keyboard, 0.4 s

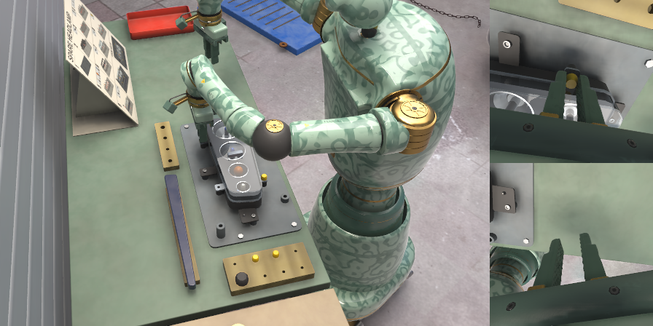R -94 910 1314, 0 100 0, -59 0 81, 22. L -113 1001 1074, 0 100 0, -25 0 97, 14. Base. Camera 1083, 0 72 69, 100 0 0

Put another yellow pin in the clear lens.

L> f3 x14
